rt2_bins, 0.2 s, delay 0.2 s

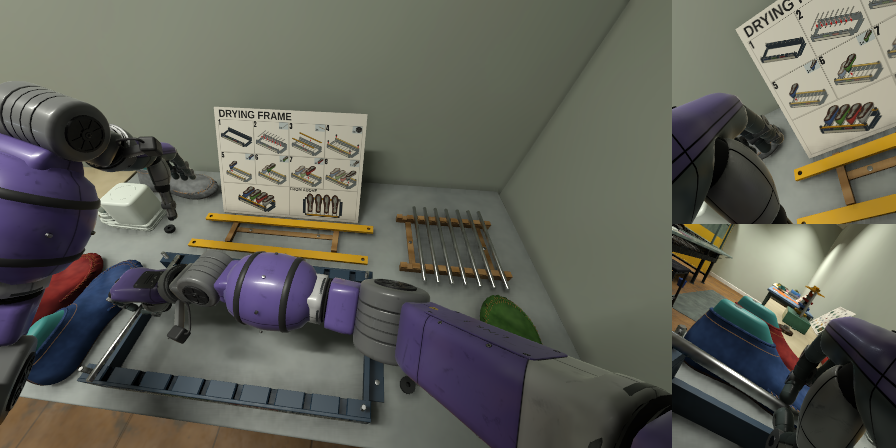R 389 352 77, 6 47 -88, 24 85 47, 0, tips 18 35 106, 19 55 108, 6 45 64, -10 42 58. L 552 250 229, 0 0 -100, -100 0 0, 96, tips 15 12 123, 21 -106 124, 4 -106 125, -12 -107 122. Base. Head -7 49. Camera 147 -10 552, 66 -9 -75, -13 -99 0

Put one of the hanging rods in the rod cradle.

0 133 127 125 128 127 128 255 128 128 128 128 128 128 128 128 128 128 128 128 128 128 128 128 128 128 0 128 128 128 128 128 128 128 128 128 128 128 128 128 128 128 128 128
